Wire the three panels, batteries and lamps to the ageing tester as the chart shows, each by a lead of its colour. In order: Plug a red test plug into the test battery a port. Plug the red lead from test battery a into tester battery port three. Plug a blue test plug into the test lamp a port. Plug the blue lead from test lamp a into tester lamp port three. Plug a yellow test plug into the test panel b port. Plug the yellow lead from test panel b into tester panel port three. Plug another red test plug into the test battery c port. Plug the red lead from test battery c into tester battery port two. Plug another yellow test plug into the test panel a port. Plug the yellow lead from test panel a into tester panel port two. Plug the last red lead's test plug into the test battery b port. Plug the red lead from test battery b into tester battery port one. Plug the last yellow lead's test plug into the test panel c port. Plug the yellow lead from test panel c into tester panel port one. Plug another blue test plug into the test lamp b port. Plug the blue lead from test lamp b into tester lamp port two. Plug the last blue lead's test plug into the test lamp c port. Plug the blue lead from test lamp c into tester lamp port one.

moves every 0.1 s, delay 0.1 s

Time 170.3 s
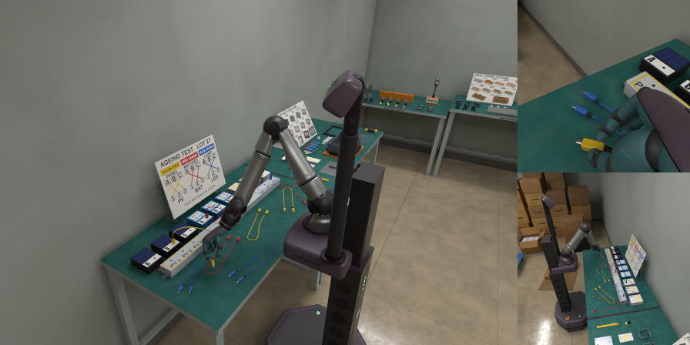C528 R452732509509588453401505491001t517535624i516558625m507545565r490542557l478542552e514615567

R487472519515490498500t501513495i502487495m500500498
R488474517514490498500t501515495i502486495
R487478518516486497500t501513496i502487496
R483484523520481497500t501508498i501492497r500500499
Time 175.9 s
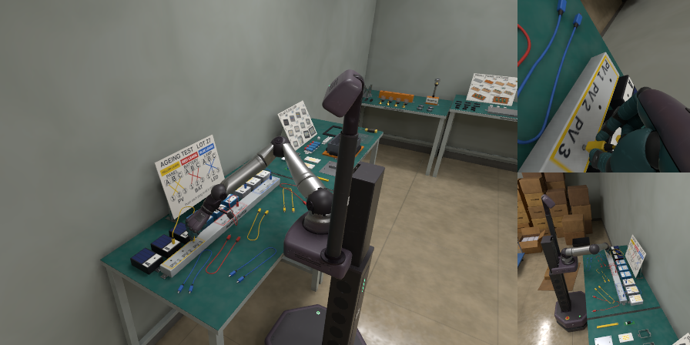C528 R425739550466592520447499415001t515536624i516559625m507545565r490542558l478541552e523653607

hold
R500500499t501510497i502490497m499499501r500500501
R500501500t501514495i502485495r500501500
Rm500500499r500501499l500500499
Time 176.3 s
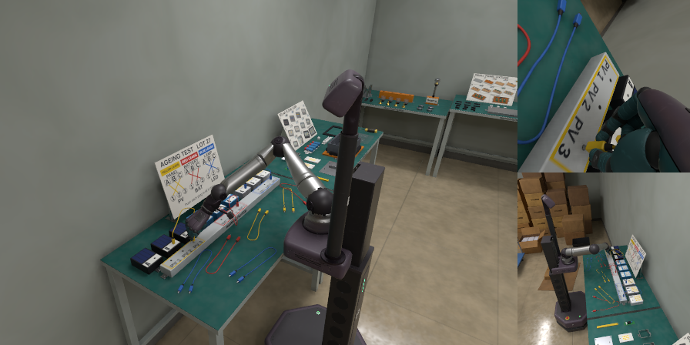C528 R425739550466592520447498415000t515536624i516558625m506544565r490542558l478541552e523653607

Rt501514495m500501498
R501502500t502517494i503483493
R501504500t502520492i504479491r500500499
R501506501t503523491i505477490
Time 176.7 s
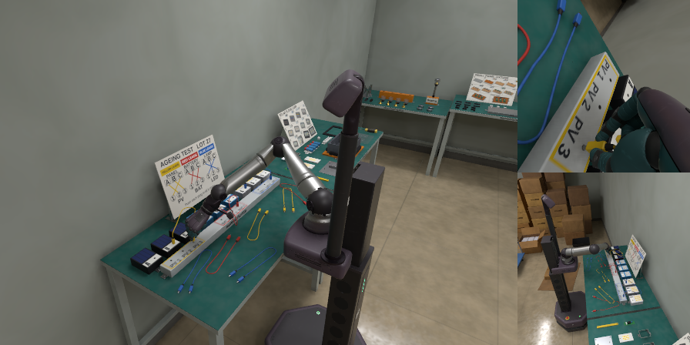C528 R425739550466592519447498415000t515536624i516558625m506545563r490543557l478541552e523653607

R502508502t503526489i505474488
R502509502500500499500t504529487i506472486
R502510502t504530486i506470485
R502510503t505530486
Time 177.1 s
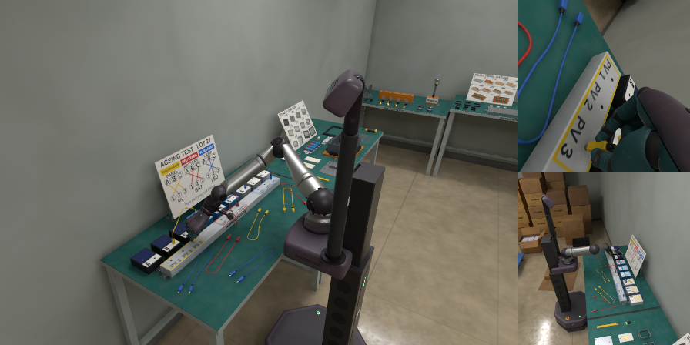C528 R425740550466592519447498415000t514537624i516557625m506545563r490543556l478541551e522654607

R502510503m500500499
hold
hold
hold
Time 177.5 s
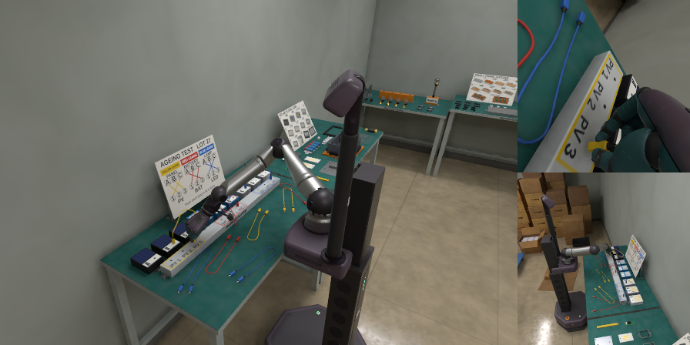C528 R425741550466592519447498415000t513537623i516557625m506545563r490543556l478541551e522655607

hold
hold
hold
R501502500
R500498498
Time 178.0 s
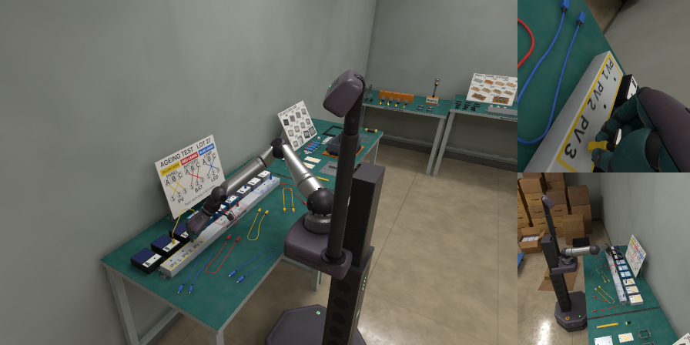C528 R425741550466592519447498415000t513537623i516557625m506545562r490543556l478541551e522655607

R500496498
hold
Rt504522491i504479490m500500502r500500502l501500501
R501498499t502505497i501495497m500499507r500497504l501499504
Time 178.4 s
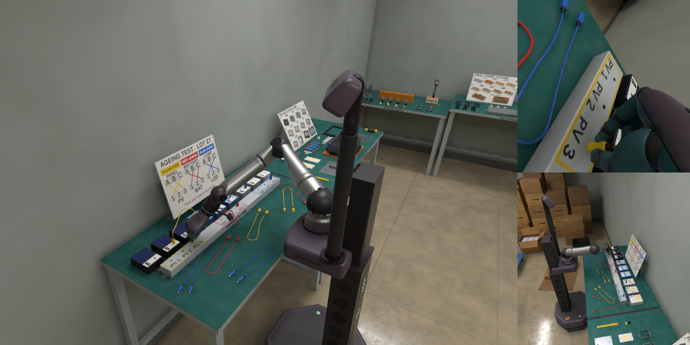C528 R425741550467592519447499415000t514536624i516557625m506545562r490543556l478541551e522654607

Rt501493500i499508500m500500507r500498505l500499505
Rt502492500i499510500m500499509r500499504l500499504
Rt502492501i499510501r500500504
R502499499t500495501i499504501l500500502
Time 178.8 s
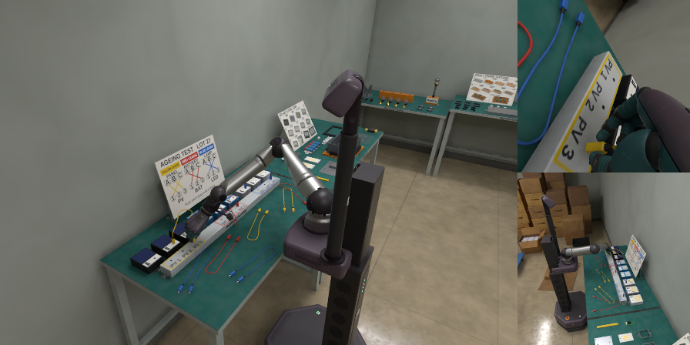C528 R425741550467592519447499415007t515531624i516562625m506544570r490540561l478540556e521653607

R505497497t500499500r500500502
R509492495i500499500m500500501r500500502
R514484491t500501500r500500502l501500501
R517475489r500500502
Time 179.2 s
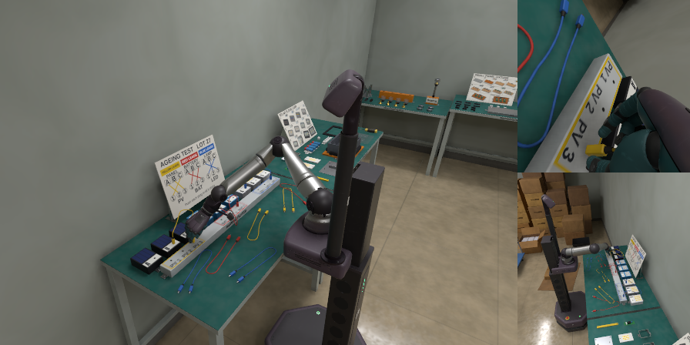C528 R426740549467592519447499415013t515527624i515567626m507543574r490540564l478540558e522652606

R518463487e518476496
R515454490500499500500l500499501
R510452495499495496500
R507457501499489491500
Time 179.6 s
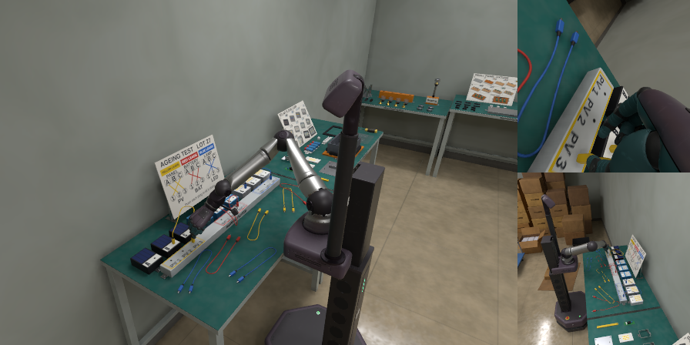C528 R430731546467592519447499415012t515528624i515566625m507543574r490540566l479540559e527644605

R506470506500480484500
R508483509501472479500
R512492510503467477500
R515497510504464477500e464524493
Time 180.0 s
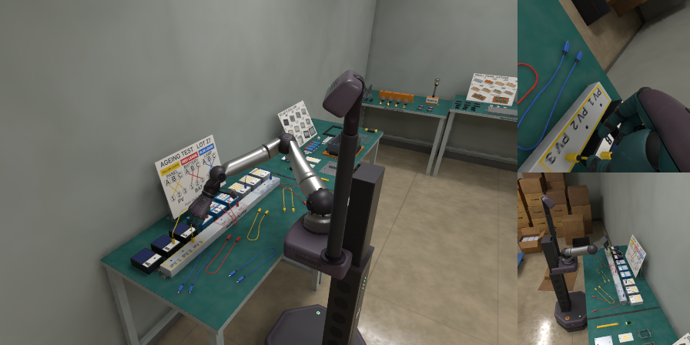C528 R433718547477596516463506407012t515528624i515566625m507543574r490540566l478539559e528651609

R517498511506464480500e464516489
R518499511506464482500
R519500511506464484500
R520501510505465485500
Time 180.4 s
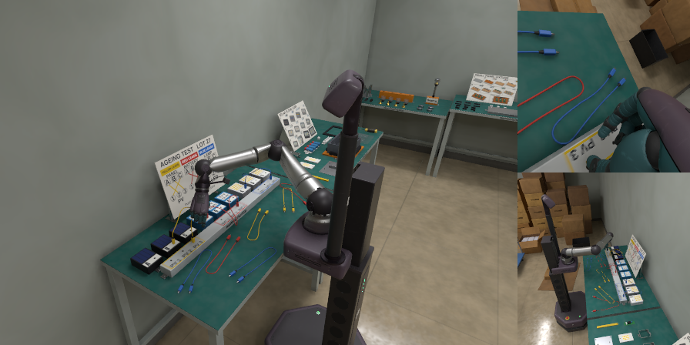C528 R439718551493598516505517402012t515528624i515566625m507543574r490540566l478539559e518658606

R520501510504465484500
R520501509503465482500
R520501508505464479500e465494472
R520503506507464477500e462483463
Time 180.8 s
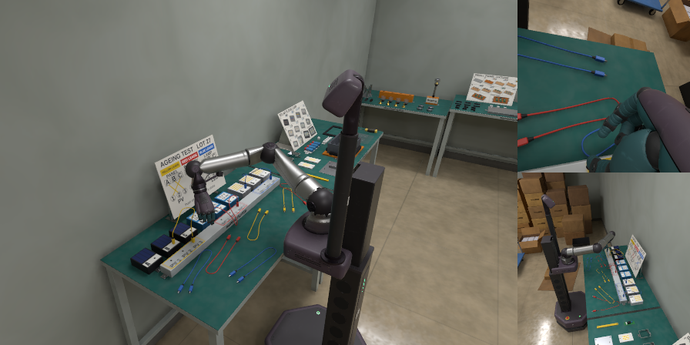C528 R445718555502598521545518413012t515528624i515566625m507543574r490540566l478539559e509658600

R520511504511464475500e459477454
R519521503514464474500e457478446
R517535501517466476500e456486442
R514546501518469479500e457495440
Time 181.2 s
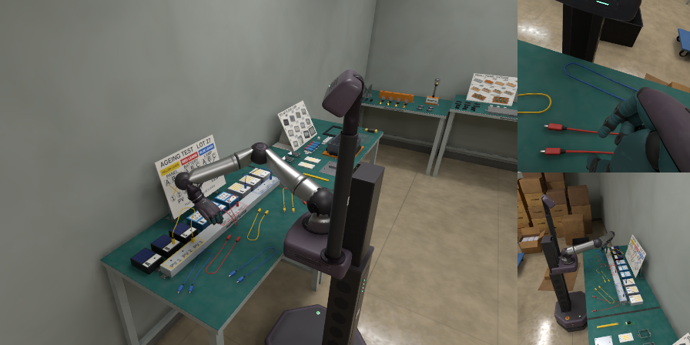C528 R451720557514594532576510436012t515528624i515566625m507543574r490540566l478539559e498653587

R510551501514478485500e463504448
R506550501509486491500e471509458
R504540501e481509472
R502528501e488507482
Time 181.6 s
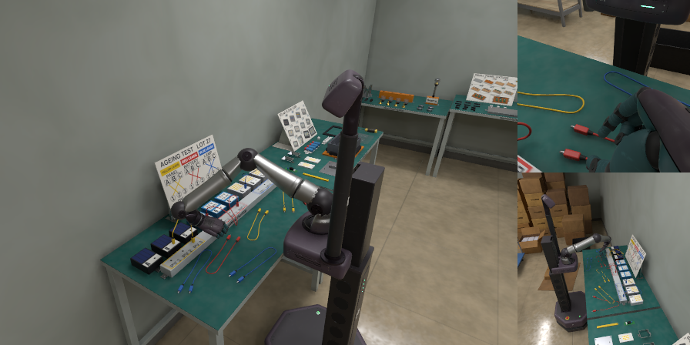C528 R455734558520582554594501465012t515528624i515566625m507543574r490540566l478539559e486652569

R502516500
hold
hold
hold
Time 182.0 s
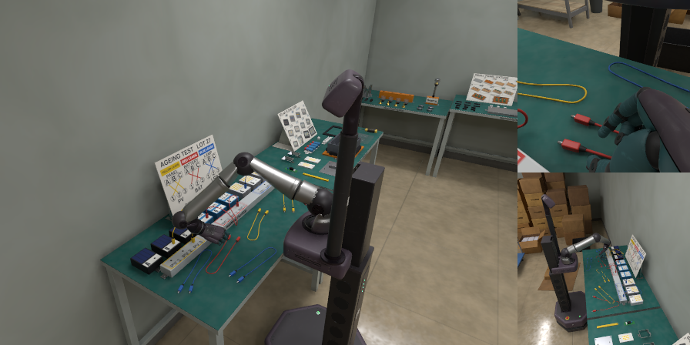C528 R456743558520580557595500468012t515528624i515566625m507543574r490540566l478539559e483654565

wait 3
R501499501
hold
hold
R506505508
R511512514501499500500
R515517520
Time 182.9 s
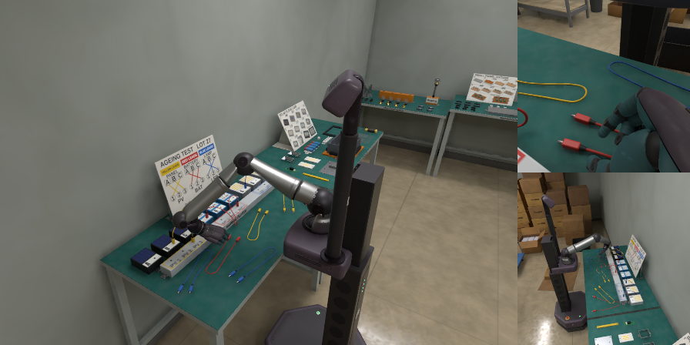C528 R456744559519580557595500468012t515528624i515566625m507543574r490540566l478539559e484654565

R515518520
R512518517500499501500
R509517514
R506514509
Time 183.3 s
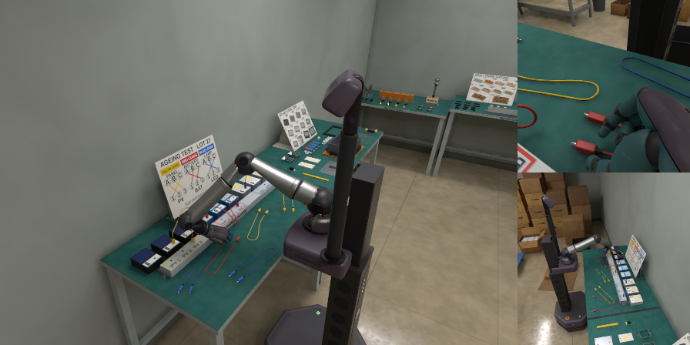C528 R460750565519579558595500469012t515528624i515566625m507543574r490540566l478539559e485655569

R503511505t500505500i500495500
R502507502
R501505501t499505500i500495500
Rt499505500i500494500
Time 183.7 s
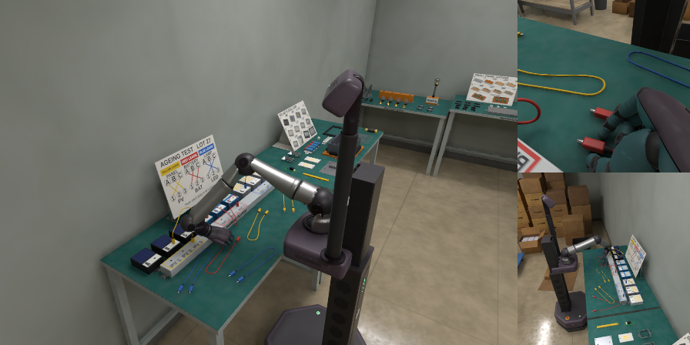C528 R461753567518579558595500469008t516530625i515565626m507543574r490540566l478539559e485657570

Rt499505500i500493500
Rt499505500i501492500
Rt499505500i501490499
Rt499506499i501489498
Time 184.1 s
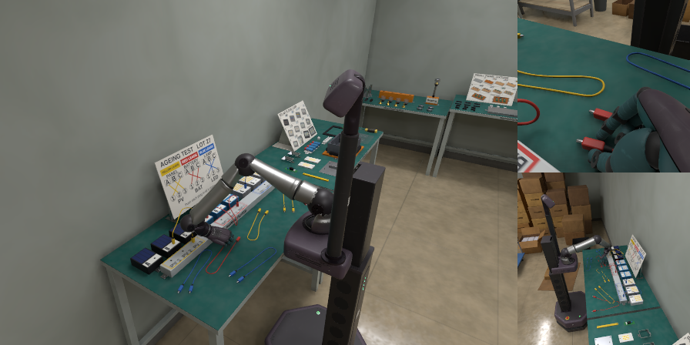C528 R461753567519579558595500469002t516535625i516562627m507543574r490540566l478539559e484657569

Rt499502499
R501502502t499507497i501486495m500500499r500500499l501500499
R501497502t500513495i502481493m500500497r500500497l501500497
R500491502t501517494i503478492
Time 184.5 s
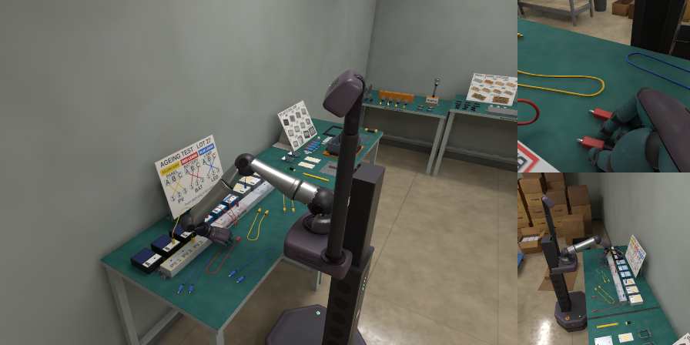C528 R461753567519579558595500469000t516537625i516560627m507543574r490540566l478539559e484657569

R500484501i503480493m500500497r500500497
R501477500t501513496i502486495m500500497r500500497l501500498
R502475500t501508498i502490497m500500497l501501498
R502481500t501509497m500500497r500500497l500501498
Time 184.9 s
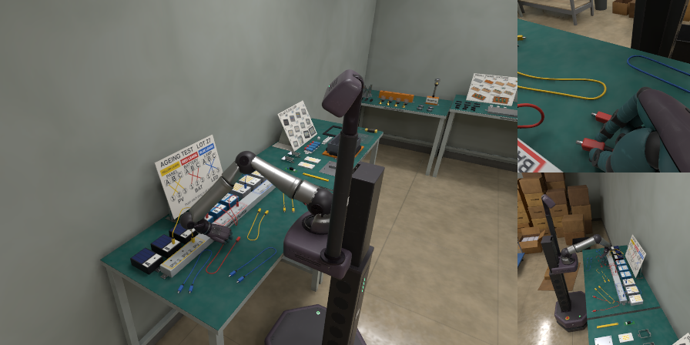C528 R460750568518580558595501470000t515536625i516558627m507544570r490540562l479539556e486654570

R502489500t501510497m500500497r500500497l500500498
Rm500500497l500500498
hold
Rm500501498r500501499l500501499
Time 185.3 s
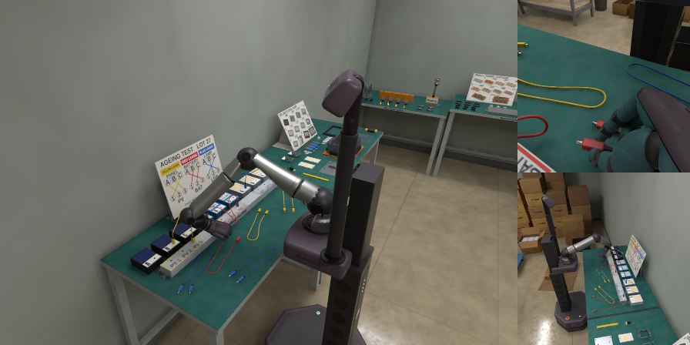C528 R461745568518580558595501470000t515536625i516558627m507544567r490540559l479540553e487651570

hold
R501495501499501500500
R501487503r499501499
R501472511495506502500
R502456523488512505500e530475526
